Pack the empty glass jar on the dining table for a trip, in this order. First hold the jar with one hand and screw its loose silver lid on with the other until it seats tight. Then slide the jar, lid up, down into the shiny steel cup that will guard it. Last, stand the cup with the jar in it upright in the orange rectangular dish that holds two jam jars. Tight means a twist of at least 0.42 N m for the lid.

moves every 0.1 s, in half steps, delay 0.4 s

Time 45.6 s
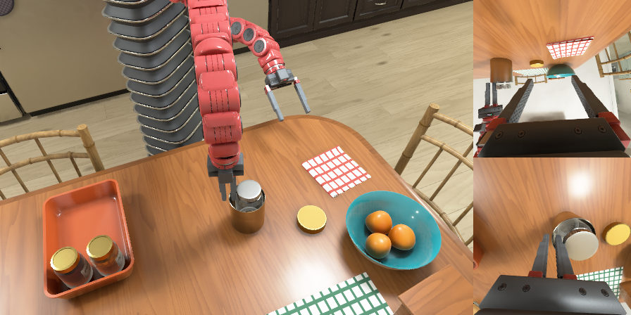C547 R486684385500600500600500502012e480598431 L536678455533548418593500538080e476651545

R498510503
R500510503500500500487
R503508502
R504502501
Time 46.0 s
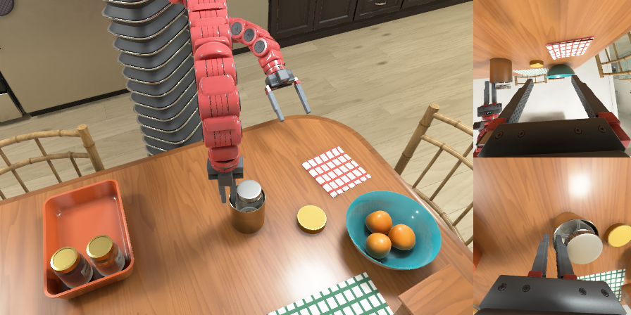C547 R485687385500600500600500502013e479600431 L536678455533548419593500538080e476651545

hold
R503498502
hold
hold
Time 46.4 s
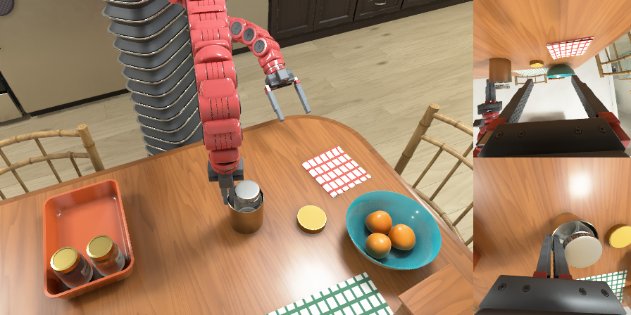C547 R485688385500600501600500502002e479602431 L536678455533548418593500538080e476651545

R500472503497504500500
R493446502497510500500
R475410503499522502500
R449388506500532500500
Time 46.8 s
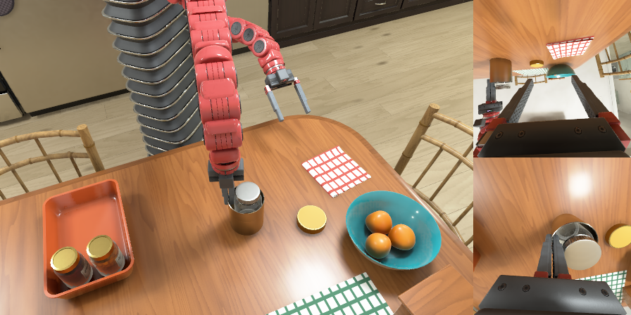C547 R486688385500600501600500502002e479602431 L536678455533548418593500538080e476651545

R419388510501542498500
R393398510501546498500
R375414511501550498500
R363428512500552500500
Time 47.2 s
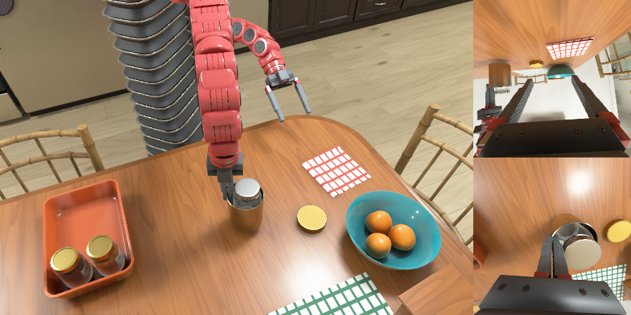C547 R484681384500600499600500496002e480597432 L536678455533548419593500538080e476651545

R357436510500552500500
R353442512500552500500
R349450511500554500500
R348456513500554500500
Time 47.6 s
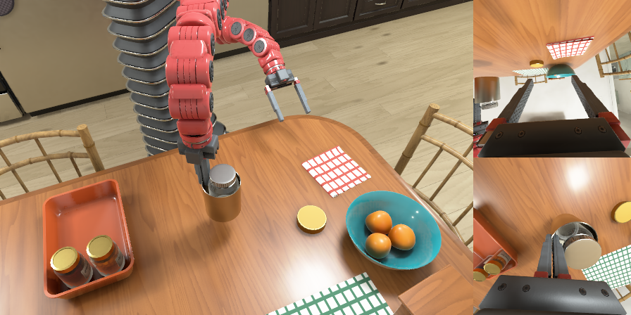C547 R469666385500600500596500473002e474589434 L536678455533548418593500538080e476651545

R348464513500554500500
R349472511500552500500
R349480511500552500500
R346488511498552499500
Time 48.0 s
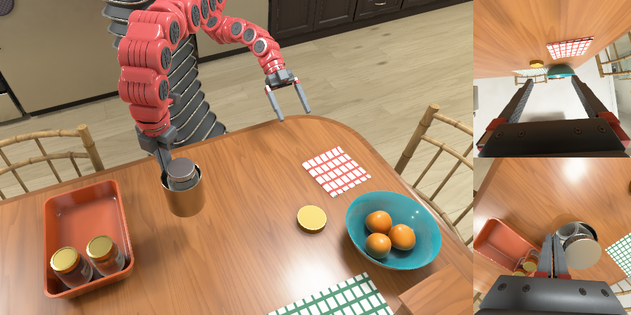C547 R448658387500600500585500448002e462586435 L536678455533548418593500538080e476651545

R346496511498552499500
R346504511498552499500
R349514511498552499500
R355528510497552500500
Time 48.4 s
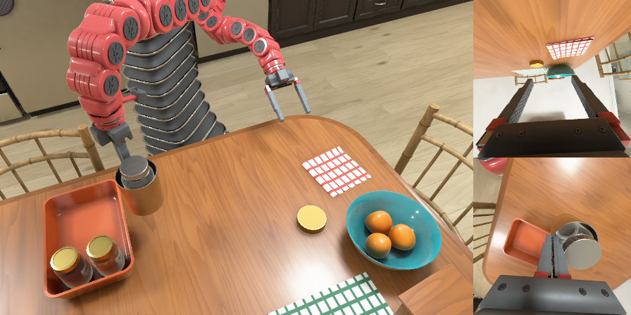C547 R422655388500600501565501424002e444584432 L536678455533548418593500538080e476651545

R376556509496548499500
R404586509496544499500
R442612506498534499500
R470620502497526500500
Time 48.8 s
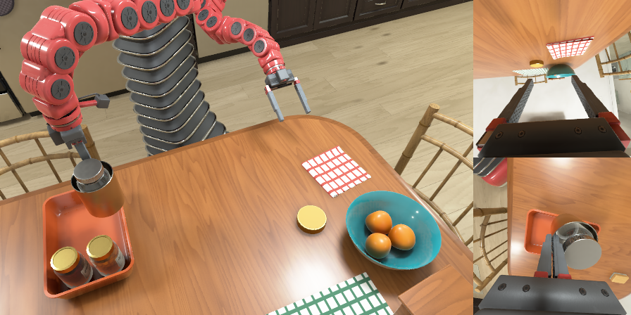C547 R400657389500600501542501409002e426583430 L536678455533548418593500538080e476651545

R489608504497518500500
R499588504
R502562501496506499500
R502546501
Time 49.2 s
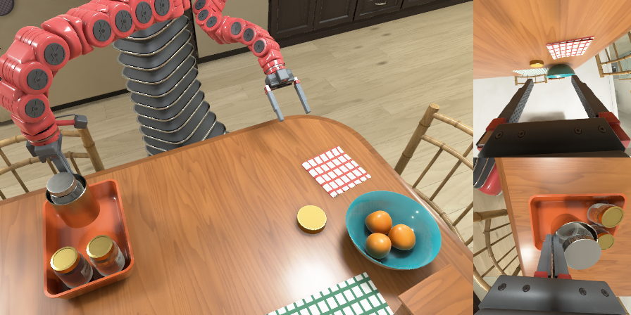C547 R387672390500600501523501403002e414590429 L536678455533548418593500538080e476651545

R503530502
hold
hold
R500498503
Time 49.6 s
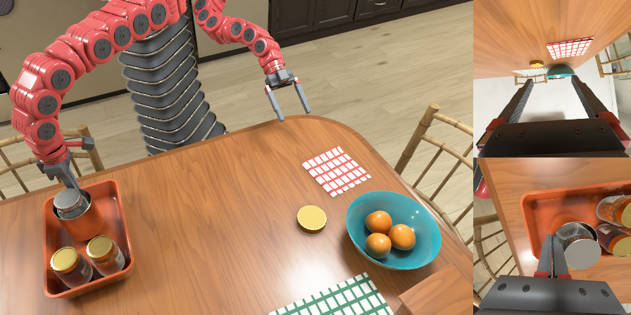C547 R387684390500600500518500402002e413598429 L536678455533548418593500538080e476651545

hold
hold
R498498506500500500511
R497498510
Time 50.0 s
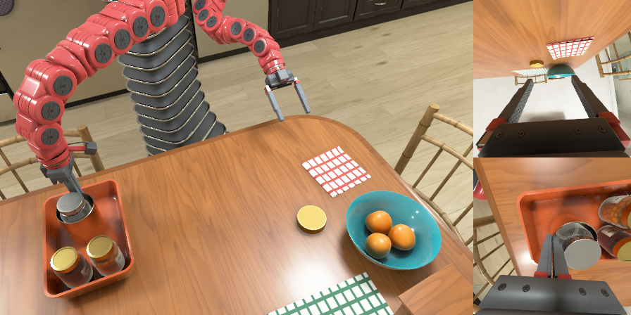C547 R387687390500600500518500402002e413599429 L536678455533548418593500538080e476651545

R499498512
R500496510
R499482507
R499464504
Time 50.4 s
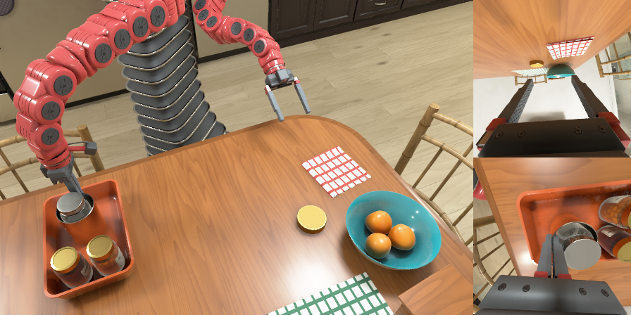C547 R387687390500600500518500402006e413599429 L536678455533548418593500538080e476651545

R499442504
R499424504500500500540
R499408502500500500540
R499396502500500500540
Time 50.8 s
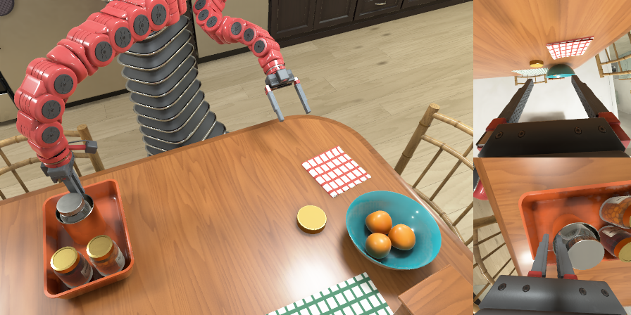C547 R387685391500600500518500402013e413598430 L536678455533548419593500538080e476651545

R499390502500500500540
R499390502502500501540
R501406506503500500533
R499424504
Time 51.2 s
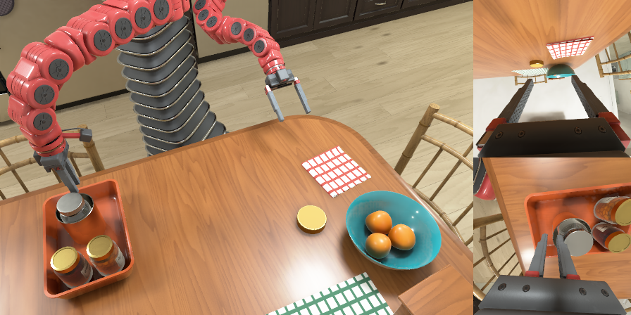C547 R387675391500600500518499402026e414593430 L536678455533548418593500538080e476651545

R498452503
hold
hold
hold
